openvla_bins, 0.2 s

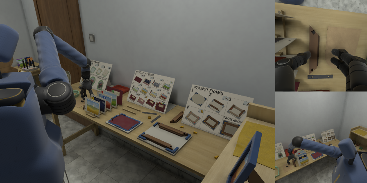R -447 68 1901, -2 89 45, -77 -30 56, 64, tips 0 -44 177, 15 42 178, -15 42 178. Base. Camera 874, -4 -91 -41

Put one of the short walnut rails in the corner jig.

133 137 126 128 128 129 108 128 128 128 128 128 128 128 128 128 128 128 128
